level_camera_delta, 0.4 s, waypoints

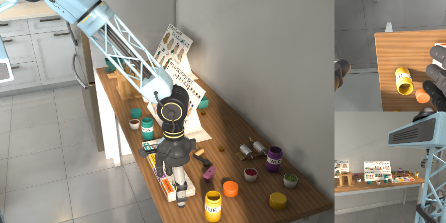R 2 726 822, -1 100 1, -23 -1 97, 117, tips 0 -74 176, 30 66 178, 0 66 178, -30 66 178. Base. Camera 969, -1 50 87, 100 3 0

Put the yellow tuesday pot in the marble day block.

R574552549499524498471t500513499i500482500m500482500r500482500
